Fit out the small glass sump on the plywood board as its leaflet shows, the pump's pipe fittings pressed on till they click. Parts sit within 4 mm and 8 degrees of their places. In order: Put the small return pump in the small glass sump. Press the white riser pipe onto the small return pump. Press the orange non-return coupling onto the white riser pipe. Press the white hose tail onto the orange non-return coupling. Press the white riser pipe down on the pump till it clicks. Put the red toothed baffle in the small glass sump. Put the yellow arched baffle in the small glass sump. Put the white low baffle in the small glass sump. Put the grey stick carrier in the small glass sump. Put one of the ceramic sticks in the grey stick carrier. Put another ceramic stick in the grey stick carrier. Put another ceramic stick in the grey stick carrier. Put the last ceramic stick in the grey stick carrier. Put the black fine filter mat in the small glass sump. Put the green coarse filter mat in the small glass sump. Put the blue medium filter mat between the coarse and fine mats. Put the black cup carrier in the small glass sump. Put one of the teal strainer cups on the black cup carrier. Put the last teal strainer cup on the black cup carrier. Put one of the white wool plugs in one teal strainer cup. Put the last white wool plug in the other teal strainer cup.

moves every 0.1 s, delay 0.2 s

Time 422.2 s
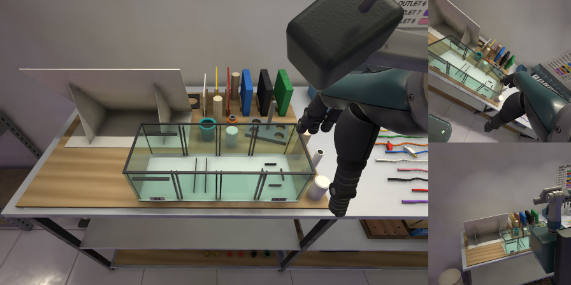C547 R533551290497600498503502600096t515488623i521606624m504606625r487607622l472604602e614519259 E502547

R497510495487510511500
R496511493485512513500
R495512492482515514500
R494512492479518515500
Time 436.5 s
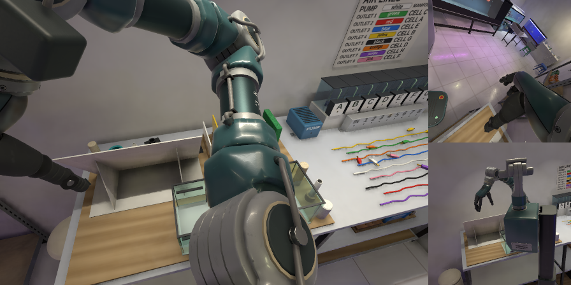C544 R453551275500600499427499431096t515488623i523606624m505606625r488551604l475564606e511539352 E426544

Rl500501486
Rl501500497
R500502503500501500500t500505501i500491501m500494500l500501497
R499507512500504500500t500511501i500486501m500489500
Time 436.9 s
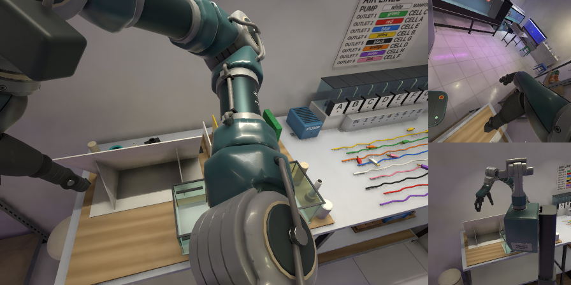C544 R453551275499600499427499431096t515488623i523606624m506606625r490540567l479538562e511539352 E426544

R498512522500507500500t500511501i501487500m500488500
R497516531500510500500t500513500i501489500m500488500
R495519539500514500500t500512500i500488500m500488500
R494522544500517500500t500512500i500487500m500488500
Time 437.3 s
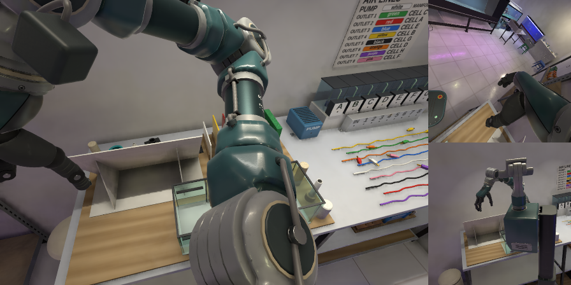C544 R452554282500600499423499437079t515499624i524590625m506594625r490540566l478539560e518546353 E426544

R494523545501518501500t500512500i500494500m500488500
R494523544501519501500t500509500i500495500m500495500
R494522542501519500500t500503500m500495500
R494521541501519500500t500503500
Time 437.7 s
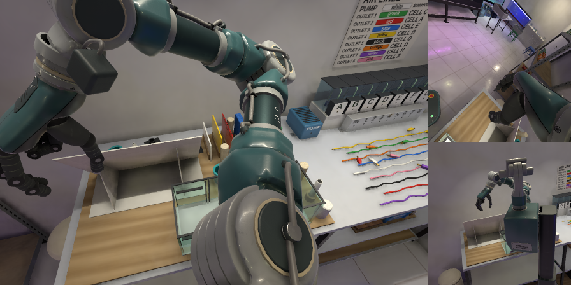C544 R449564301499600499410499457050t515514624i524578625m506579625r490540566l478539559e532555351 E426544

R494520540501519500500t500506499i500496499m500495499r500500499
R494519538501520501500t500501500i500499500m500499500
R494518537500520501500i500501500e516509493
R495518536500519500500t500498500e512508495
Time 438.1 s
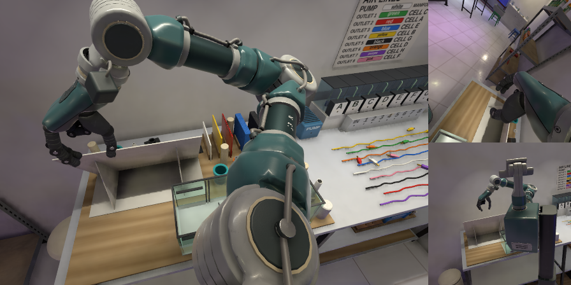C544 R446573319500600499401500484040t515520624i524574625m506575625r490540566l478539559e541559348 E426544

R495518536501519500500
R495518535501519500500
R495517535501519500500
R495517534501519501500
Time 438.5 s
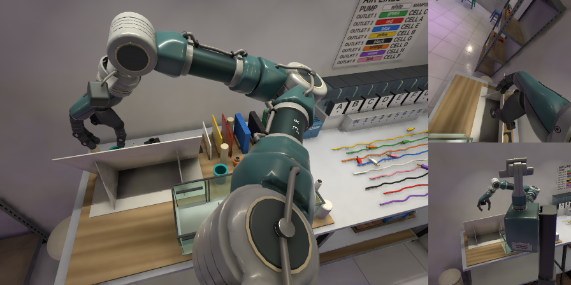C545 R444580333499600499400499509043t515518624i524575625m506575625r490540566l478539559e544561347 E426544

R495517534501520501500
R495517534500520500500
R495517534500519500500
R494518534501519500500
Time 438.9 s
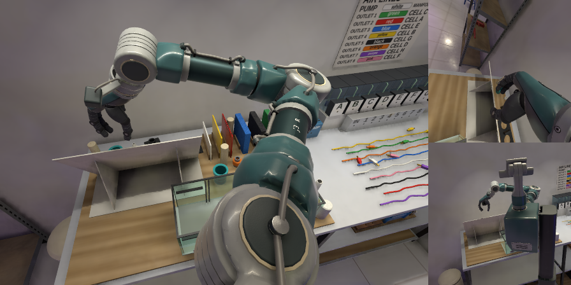C545 R442589350499600499408499540043t515518624i524576625m506575625r490540566l478539559e545560347 E426544

R495517534501519500500
R495517534500519500500
R495517534500519500500
R495518534501519500500
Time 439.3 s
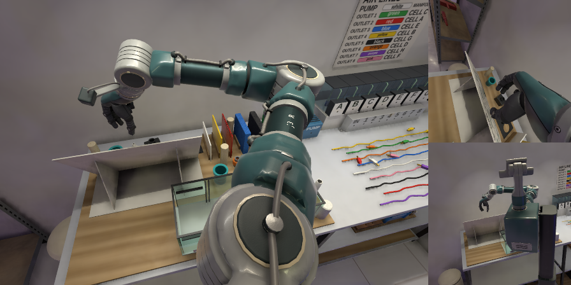C545 R440597366499600499423500564043t515518624i524576625m506575625r490540566l478539559e541558348 E426544

R495518535501519500500
R495518536501520500500
R495519536501520500500
R495521535500519500500
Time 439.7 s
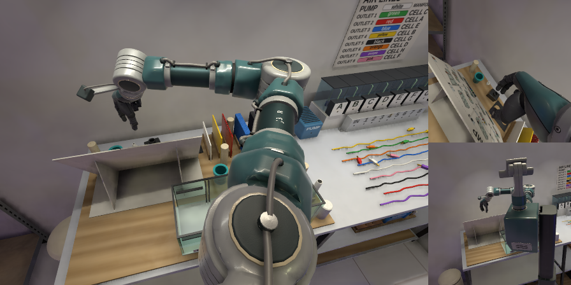C545 R437605381499600499444500583043t515518624i524576625m506575625r490540566l478539559e534557350 E426544

R495523535500519500500
R496526535501519500500
R496530534501519500500
R496534533501519500500
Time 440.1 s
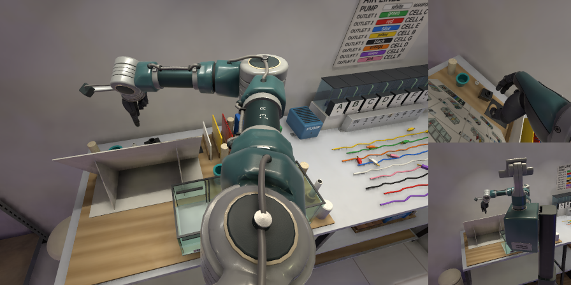C545 R435614397499600499469500595043t515518624i524576625m506575625r490540566l478539559e523558353 E426544

R496539530501519500500
R496544526500519500500e456505500
R497546520500518500500e455509497
R498541513501515501500e461513496
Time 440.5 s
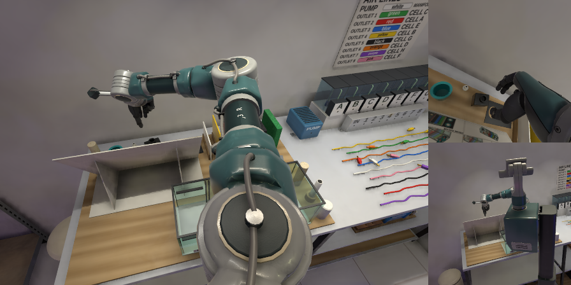C545 R433630410500600499496501600043t515518624i524576625m506575625r490540566l478539559e507560353 E426544

R500538505501511500500
R501530502501507500500
R501522500500504500500
R501514499
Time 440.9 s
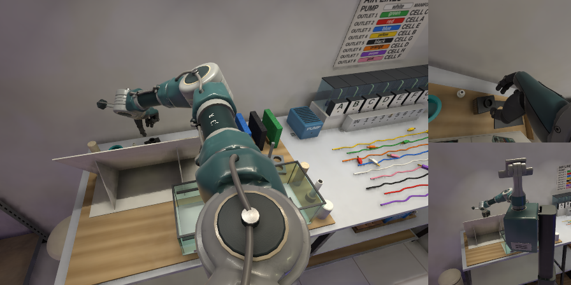C545 R433647416500600500516500599043t515518624i524576625m506575625r490540566l478539559e495565351 E426544

R500507498501501500500
R501502498
R501500498
R501500498
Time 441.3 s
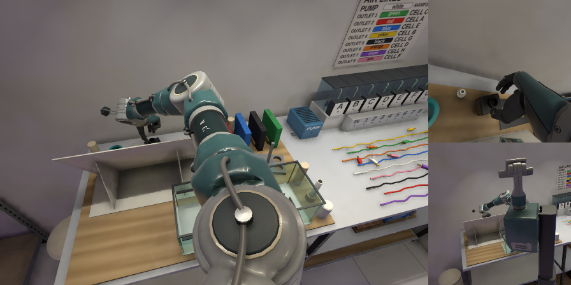C545 R433653416499600500519500598043t515518624i524576625m506575625r490540566l478539559e492568350 E426544

hold
hold
hold
hold
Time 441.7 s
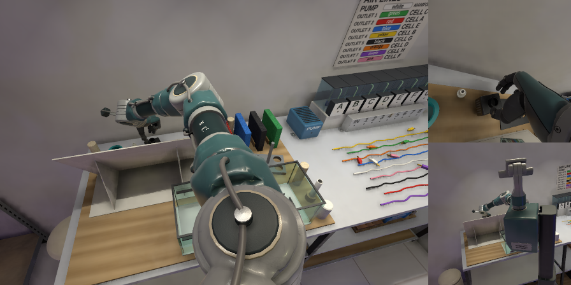C545 R433653416499600500519500598043t515518624i524576625m506575625r490540566l478539559e492568350 E426544

hold
hold
R501498498
R501497498
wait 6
R504505499
R507511499500501500500
